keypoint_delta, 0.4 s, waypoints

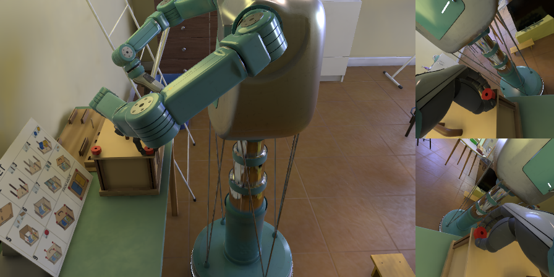R -200 665 1174, 0 100 0, 93 0 -36, 23, tips 14 28 124, 24 66 125, 6 65 125. L -192 668 906, 0 100 0, -81 0 -58, 24, tips 16 -27 124, 24 -66 125, 6 -66 125. Base. Camera 1597, 0 57 82, 100 1 0

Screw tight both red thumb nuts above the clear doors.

R501500502532500509468500487t503512497i500494498m500496499 L500500502508499532494499464t499489497i499505499m500505498 B500500500
